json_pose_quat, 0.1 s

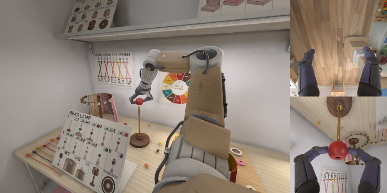R 334 -683 283, 41 -32 -86, 62 79 0, 41, tips 0 -31 130, 0 27 131. L 434 362 254, 0 0 -100, 0 -100 0, 126, tips 0 75 146, 0 -74 147. Base. Head -69 19. Camera 60 -88 550, 34 -88 -33, -93 -36 0
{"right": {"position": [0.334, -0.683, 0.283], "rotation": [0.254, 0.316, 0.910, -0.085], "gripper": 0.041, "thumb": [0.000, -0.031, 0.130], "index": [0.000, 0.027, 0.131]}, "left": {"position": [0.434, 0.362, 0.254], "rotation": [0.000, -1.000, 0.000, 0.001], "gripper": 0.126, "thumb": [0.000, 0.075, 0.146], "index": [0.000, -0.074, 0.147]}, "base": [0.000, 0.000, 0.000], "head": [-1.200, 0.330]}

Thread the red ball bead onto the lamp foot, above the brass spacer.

{"right": {"position": [0.336, -0.684, 0.279], "gripper": 0.026, "thumb": [0.000, -0.027, 0.129], "index": [0.000, 0.021, 0.129]}, "left": {"position": [0.435, 0.362, 0.254]}, "head": [-1.200, 0.333]}
